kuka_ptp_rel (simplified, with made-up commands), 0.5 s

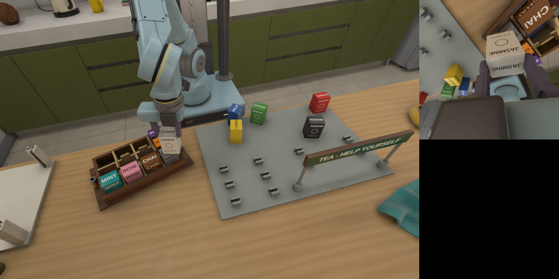R joints 43 19 36 110 -31 64 0, 481 -105 162, 0 0 -100, -30 -96 0, 46. Torso joints 429. Base. Camera 899 -95 555, -68 13 -72, 24 97 -6

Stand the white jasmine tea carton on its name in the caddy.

PTP_REL {A1 13.97, A2 1.51, A3 1.95, A4 -1.55, A5 -2.15, A6 0.93, A7 -38.98}
GRIP(43.2)
